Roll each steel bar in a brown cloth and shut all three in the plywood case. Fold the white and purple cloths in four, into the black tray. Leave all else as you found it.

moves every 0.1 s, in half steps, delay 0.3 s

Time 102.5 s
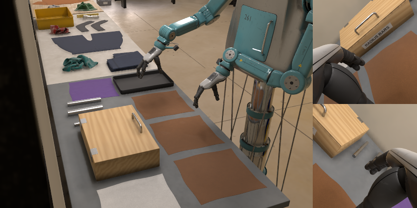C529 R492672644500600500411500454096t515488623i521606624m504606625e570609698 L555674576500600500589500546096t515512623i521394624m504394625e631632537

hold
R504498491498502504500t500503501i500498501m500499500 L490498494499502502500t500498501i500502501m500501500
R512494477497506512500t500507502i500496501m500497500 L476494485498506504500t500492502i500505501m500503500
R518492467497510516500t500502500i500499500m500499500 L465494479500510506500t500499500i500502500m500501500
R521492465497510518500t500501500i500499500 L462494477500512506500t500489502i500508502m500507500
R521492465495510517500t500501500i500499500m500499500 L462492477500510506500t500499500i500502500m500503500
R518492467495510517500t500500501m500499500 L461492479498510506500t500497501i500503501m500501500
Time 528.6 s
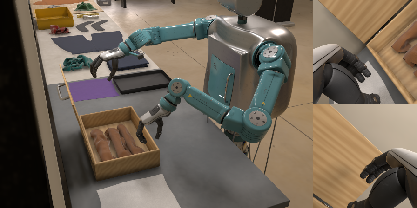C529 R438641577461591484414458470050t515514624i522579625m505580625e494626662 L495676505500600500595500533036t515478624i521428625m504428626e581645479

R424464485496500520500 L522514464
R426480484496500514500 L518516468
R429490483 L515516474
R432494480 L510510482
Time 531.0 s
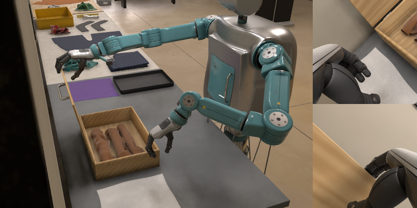C529 R407638571442579480426439474050t515514624i522579625m505580625e494626647 L502681493500600500595500533036t515478624i521428625m504428626e593643474

R538496512495500511500
R538498512497500512500e504516536
R538500514497500512500
R538502514496500509500
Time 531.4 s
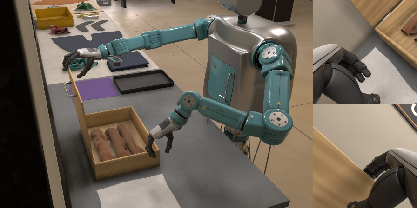C529 R413637573436574477430433476051t515514624i521579625m505580625e494629653 L502680493500600500595500533036t515478624i521428625m504428626e593643474

R538504514496500509500
R538504512498500510500
R538506514498500510500
R538510514496500509500
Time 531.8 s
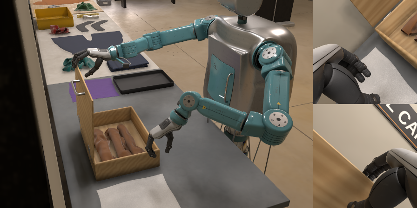C529 R421636576431568475436426478051t515514624i521579625m505580625e495634661 L502680493500600500595500533036t515478624i521428625m504428626e593643474

R538512514497500507500e510516524
R537512511497500507500t500501500e509514521
R537514511497500507500e511516520 Le499492497
R537516511500500506500
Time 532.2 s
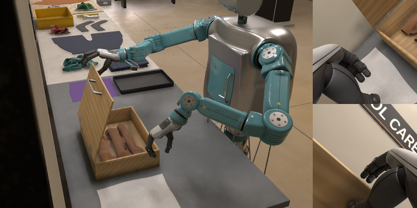C529 R429638579426562474441422480052t515513624i521579625m505580625e498638666 L502680493500600500595500533036t515478624i521428625m504428626e593643474

R536518513500500506500t500502500
R536520513498500506500
R534520512
R534520512498500504500
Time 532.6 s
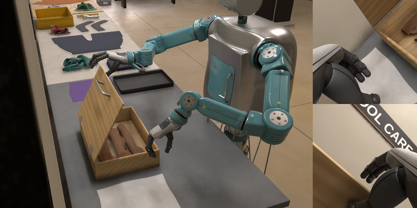C529 R438641582423557473446418481052t515513625i521579625m505580625e501643672 L502680493500600500595500533036t515478624i521428625m504428626e593642474

R534520512498500504500t500503499
R532522511498500504500e512512514
R532524511e510512513
R533526509498500504500t500503500e512516512
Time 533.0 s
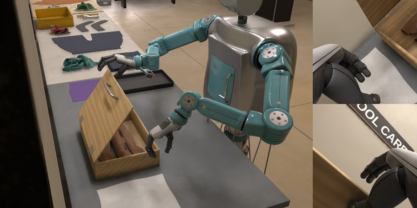C529 R445645584421555472448416482052t515513625i521579625m505580625e503646675 L502680493500600500595500533036t515478624i521428625m504428626e593642474

R530528511
R530528511500500504500
R530530511t500504500
R528532510499500502500
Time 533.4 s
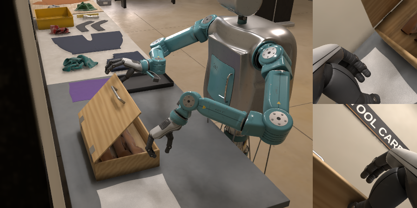C529 R452650586420553471450415483051t515514624i521579625m505580625e506649678 L502681493500600500595500533036t515478624i521428625m504428626e593642473

R527534509499500502500
R526534506498500504500
R523536507t500503500
R523538507499500502500e513514505
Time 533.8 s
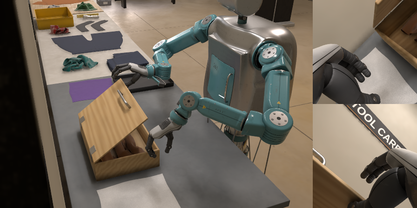C529 R458657589419551471452414483050t515514624i521579625m505580625e509653680 L502680493500600500595500533036t515478624i521428625m504428626e593642473

R521538507499502502500e512512503
R519538506499502502500e514514502
R519542506499500502500e516516503
R517544505e514518502
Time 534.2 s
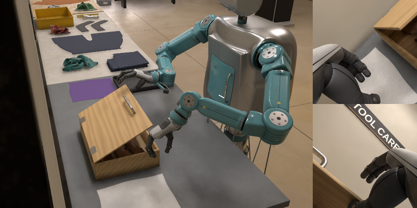C529 R463666591418549471454413484050t515514624i521579625m505580625e513658682 L502680493500600500595500533036t515478624i521428625m504428626e593642473

R517554505499500502500t500503500e517520501
R517562505e519522497
R513552505
R507534503
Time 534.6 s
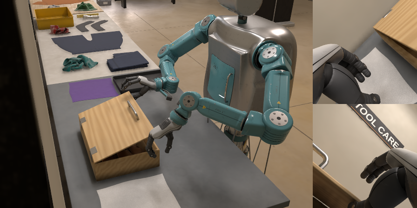C529 R467674592417548471455412485050t515514624i521579625m505580625e516661682 L502681493500600500595500533036t515478624i521428625m504428626e593642474

R504520502
R502516501
hold
hold
